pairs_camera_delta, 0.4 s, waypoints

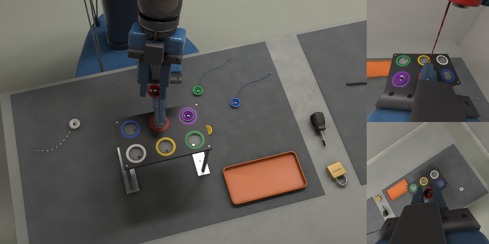R -56 -62 866, -10 80 59, -99 -14 2, 27. L -51 -11 998, 1 100 3, -100 1 -4, 1. Camera 1128, 3 -40 -91

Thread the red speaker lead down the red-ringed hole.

R: position x=+0 y=+0 z=-1 rotation rx=-0.1 ry=+0.0 rz=-0.3 grip=-27 | L: position x=+0 y=+0 z=+1 rotation rx=+0.6 ry=+0.0 rz=+0.0 grip=+15
